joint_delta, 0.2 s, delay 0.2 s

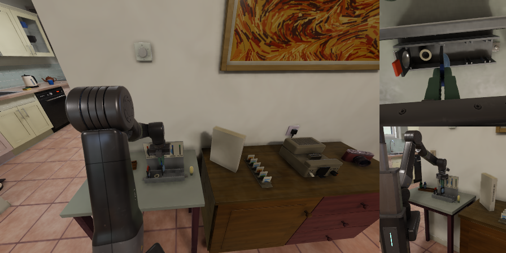R joints 34 33 87 0 61 5, 422 -324 136, 0 0 -100, -63 -78 0, 5. Torso joints 445. Base. Camera -102 -64 679, 64 -60 -47, -68 -73 0

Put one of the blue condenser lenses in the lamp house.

R501510506500484499495
